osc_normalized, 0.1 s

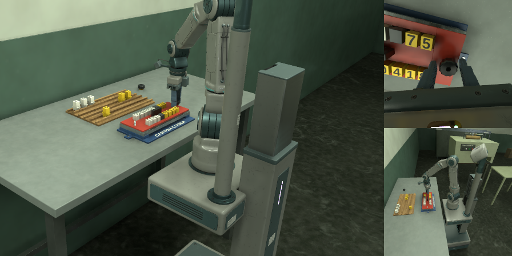R 355 -163 60, 0 0 -100, 32 -95 0, 40. Base. Camera -621 1141 723, 51 -75 -43, -81 -59 7

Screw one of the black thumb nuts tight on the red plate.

[0.000, 0.000, 0.000, 0.000, 0.000, 0.317, 0.27, 0.000, 0.000, 0.000]
